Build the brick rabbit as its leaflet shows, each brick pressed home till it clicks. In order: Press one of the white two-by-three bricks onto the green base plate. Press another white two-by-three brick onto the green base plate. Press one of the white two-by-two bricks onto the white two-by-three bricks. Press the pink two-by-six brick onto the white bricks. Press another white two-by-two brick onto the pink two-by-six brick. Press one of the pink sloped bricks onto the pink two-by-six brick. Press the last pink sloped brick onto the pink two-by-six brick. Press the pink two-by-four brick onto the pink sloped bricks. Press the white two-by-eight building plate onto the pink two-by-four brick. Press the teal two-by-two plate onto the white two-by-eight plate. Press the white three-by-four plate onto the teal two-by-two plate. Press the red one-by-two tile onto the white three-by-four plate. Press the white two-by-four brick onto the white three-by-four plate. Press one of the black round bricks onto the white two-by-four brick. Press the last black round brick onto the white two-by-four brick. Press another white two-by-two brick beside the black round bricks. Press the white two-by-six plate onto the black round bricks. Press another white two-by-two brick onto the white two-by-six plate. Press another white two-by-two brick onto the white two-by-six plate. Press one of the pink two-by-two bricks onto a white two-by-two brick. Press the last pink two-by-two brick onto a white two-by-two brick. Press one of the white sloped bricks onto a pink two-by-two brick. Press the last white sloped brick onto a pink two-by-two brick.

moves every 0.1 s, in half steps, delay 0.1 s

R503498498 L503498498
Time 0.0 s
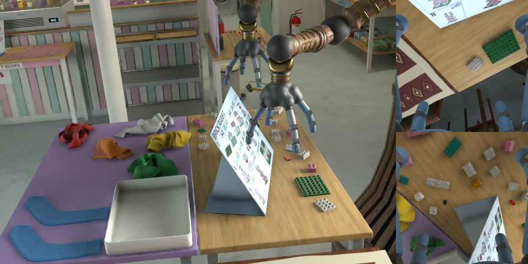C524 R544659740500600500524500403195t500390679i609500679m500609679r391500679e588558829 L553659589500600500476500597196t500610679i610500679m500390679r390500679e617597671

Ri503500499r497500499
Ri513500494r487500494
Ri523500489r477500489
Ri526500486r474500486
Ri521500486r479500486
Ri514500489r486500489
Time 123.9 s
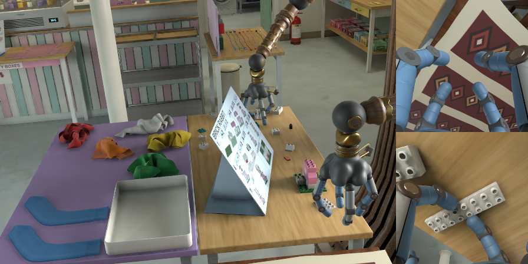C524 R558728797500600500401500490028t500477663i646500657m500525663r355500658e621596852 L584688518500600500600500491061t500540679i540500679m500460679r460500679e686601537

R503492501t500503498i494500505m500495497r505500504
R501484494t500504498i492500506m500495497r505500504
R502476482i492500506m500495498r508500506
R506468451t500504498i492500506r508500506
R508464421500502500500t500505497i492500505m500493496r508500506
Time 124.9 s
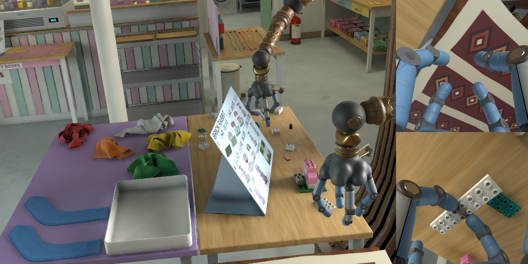C524 R560717769500600500400500491025t500478663i624500673m500523662r374500672e612599846 L584689518500600500600500491061t500540679i540500679m500460679r460500679e686601537

R518480395i495500502r505500503e454534449
R518480395i496500502r504500502e456536443
R518480395500502500500e456536440
R519480397e456534436
R520480396r502500500e458534432
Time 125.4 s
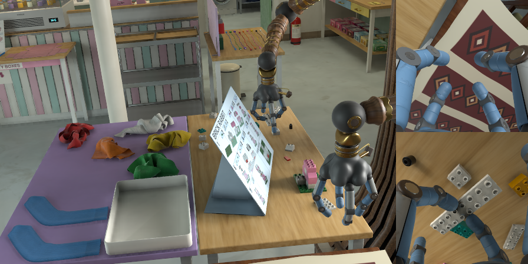C524 R564712739501600500400501493025t500478663i616500677m500523663r381500676e600608831 L584688518500600500600500491061t500540679i540500679m500460679r460500679e686601537

R522480398498502501500e460534428
R522480398t500507496r502500501e461534423
R522482395e463532417
R520482396e465530410
R522482398498502501500e469528408
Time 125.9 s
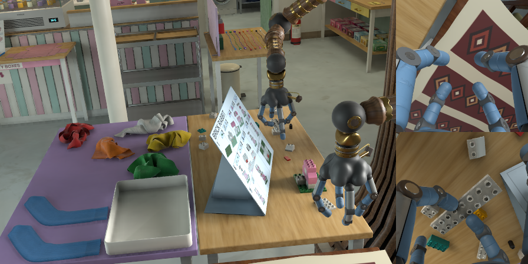C524 R569706709500600500400501494025t500478663i616500677m500523663r384500677e588618810 L584688518500600500600500491061t500540679i540500679m500460679r460500679e686601537

R520484396e471526404
R520484396498502501500e473522400
R520486396e477516398
R520486396e480514396
R520486396498502501500e483508397
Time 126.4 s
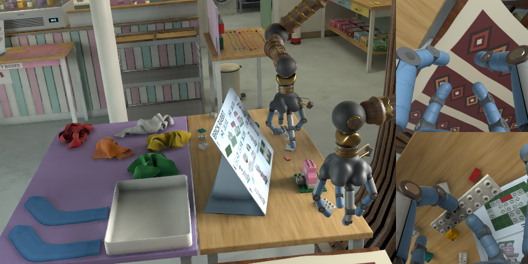C524 R574702680501600501400501496025t500478663i616500677m500523663r384500677e580624783 L584688518500600500600500491061t500540679i540500679m500460679r460500679e686601537

R520488396e486504394
R520490396e490500394
R522492395e495496393
R520494396497502502500e498490394
R519498397e502488396
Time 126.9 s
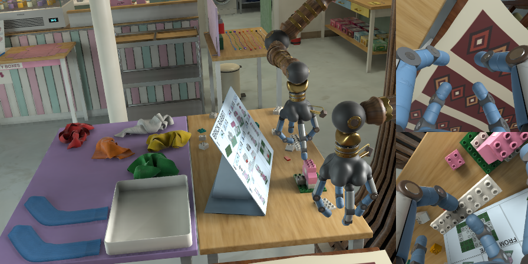C524 R580699650501600501400501497025t500478663i616500677m500523663r384500677e577625753 L584688518500600500600500491061t500540679i540500679m500460679r460500679e686601537

R519500401e507486400
R517508417e512488416
R513514439e512492435
R506516465
R501516487
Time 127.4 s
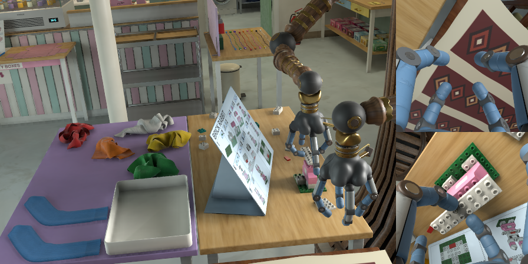C524 R585701625501600501400501498025t500478663i616500677m500523663r384500677e579622728 L584689518500600500600500491061t500540679i540500679m500460679r460500679e686601537

R499508498
hold
R501498502
hold
R501500502500502500500
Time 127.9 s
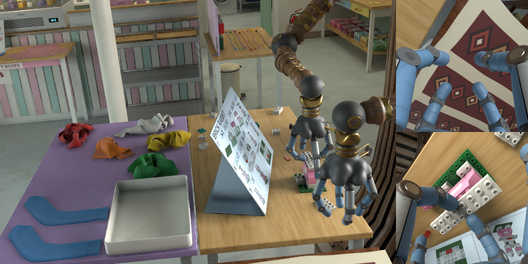C524 R585704623500600500400500498025t500478663i616500677m500523663r384500677e580622727 L584688518500600500600500491061t500540679i540500679m500460679r460500679e686601537

R502504503501502497500
R504508502
R502508503
R501506502t500507495m499491495
hold
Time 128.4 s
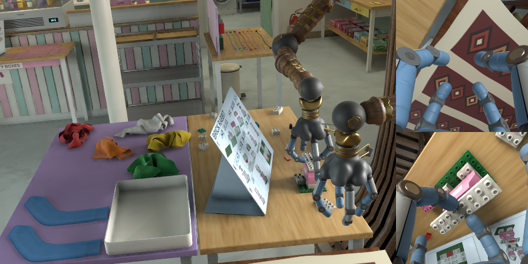C524 R585705623501600500400501499025t500478663i616500677m500523663r384500677e581623726 L584689518500600500600500491061t500540679i540500679m500460679r460500679e686601537

R504502499
R504502502
R503502505
R503504505
R502504503
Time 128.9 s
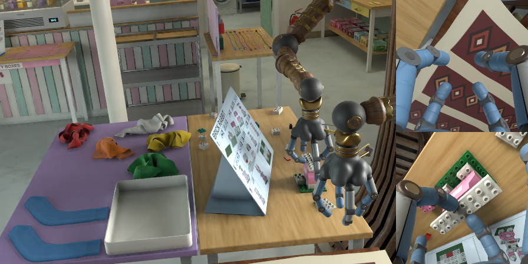C524 R585706622501600500400501499025t500479663i616500677m500523663r384500677e581623727 L584689518500600500600500491061t500540679i540500679m500460679r460500679e686601537

hold
R502506503
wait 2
R501502502
R501498502
hold
R504498502
R504500502
